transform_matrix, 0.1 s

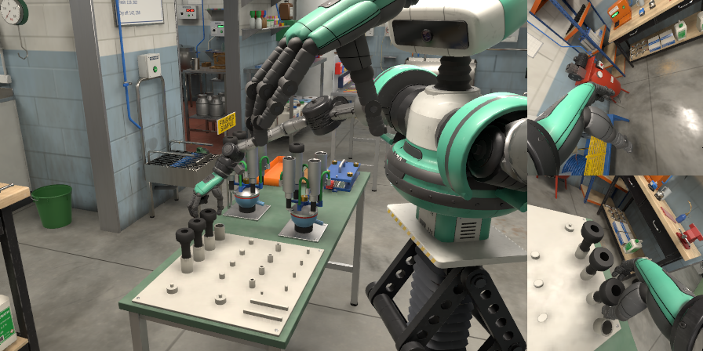R 509 -561 129, -1 0 -100, 95 30 -1, 63, tips 15 8 124, 24 86 125, 6 85 125, -10 40 66, -21 39 60. L 382 458 669, 0 1 -100, -100 0 0, 96, tips 15 12 123, 21 -106 124, 4 -106 125, -13 -107 122, -28 -104 102. Base. Camera 486 902 780, -11 -94 -34, -99 11 -1
right matrix: -0.303 0.953 -0.010 0.509 0.953 0.303 -0.003 -0.561 0.000 -0.011 -1.000 0.129; gripper: 0.063; thumb: 0.015 0.008 0.124; index: 0.024 0.086 0.125; middle: 0.006 0.085 0.125; ring: -0.010 0.040 0.066; little: -0.021 0.039 0.060
left matrix: -0.001 -1.000 -0.001 0.382 -1.000 0.001 0.006 0.458 -0.006 0.001 -1.000 0.669; gripper: 0.096; thumb: 0.015 0.012 0.123; index: 0.021 -0.106 0.124; middle: 0.004 -0.106 0.125; ring: -0.013 -0.107 0.122; little: -0.028 -0.104 0.102
base: 0.000 0.000 0.000

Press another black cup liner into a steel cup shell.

right gripper: 0.051; thumb: 0.015 0.014 0.124; index: 0.024 0.080 0.125; middle: 0.006 0.080 0.125
